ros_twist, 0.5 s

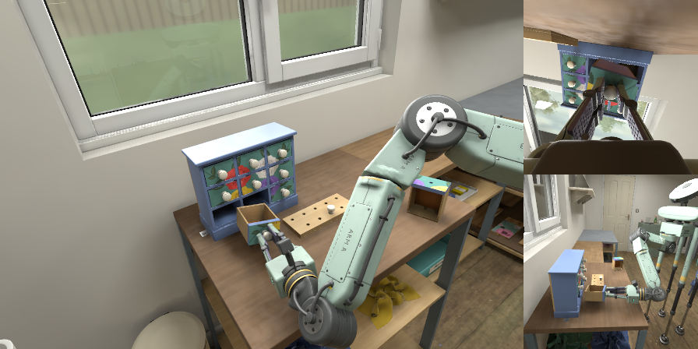R 821 227 77, 87 -48 -7, 47 87 -13, 19. Base. Camera 478 603 528, 59 -65 -48, -77 -63 -10

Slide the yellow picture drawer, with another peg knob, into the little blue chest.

twist: {linear: {x: 0.050, y: 0.042, z: -0.007}, angular: {x: -0.31, y: 0.01, z: 0.28}}
gripper: {position: 0.000}
cmd_vel: {linear: {x: 0.000, y: 0.000}, angular: {z: 0.000}}
